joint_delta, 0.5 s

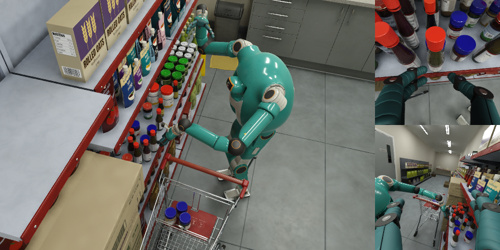R joints 41 52 43 123 -57 85 -103, 300 -242 1329, 31 95 -7, 94 -29 20, 126, tips 0 -75 146, 12 74 147, -12 74 147. L joints 59 43 -50 87 -121 57 -78, 607 110 876, 47 -36 -80, -61 -79 0, 40, tips 0 29 146, 12 -28 147, -12 -28 146. Torso joints 484. Base. Camera 832 1385 2412, -19 -65 -74, -97 25 3

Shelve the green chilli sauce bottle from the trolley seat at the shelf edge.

R501501501500501500500500 L402446493499274417679499t500500500i500500500m500500500 B500500500
